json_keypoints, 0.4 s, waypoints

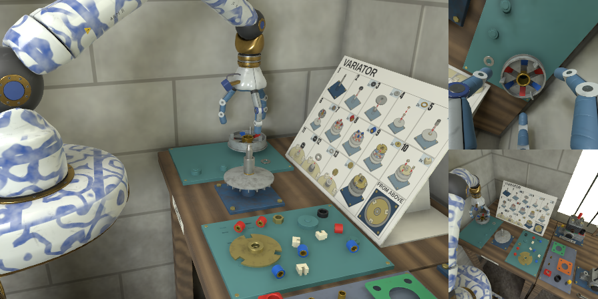R 570 291 893, 0 0 -100, -5 100 0, 114, tips 0 -65 147, 57 33 147, -56 32 147. Base. Camera 205 -702 1265, 26 88 -40, 96 -29 0
{"arm": {"points": [570.0, 291.6, 1013.4, 573.0, 224.3, 893.5, 566.5, 358.5, 893.3], "thumb": [0.0, -65.3, 147.2], "index": [56.6, 32.6, 146.8], "middle": [-56.3, 32.4, 146.6]}, "base": [0.0, 0.0, 0.000]}

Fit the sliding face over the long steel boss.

{"arm": {"points": [570.9, 292.6, 963.3, 573.9, 225.3, 843.4, 567.4, 359.6, 843.3], "thumb": [0.0, -65.5, 147.1], "index": [56.3, 32.7, 147.0], "middle": [-56.3, 32.5, 147.1]}, "base": [-0.1, 0.0, 0.000]}
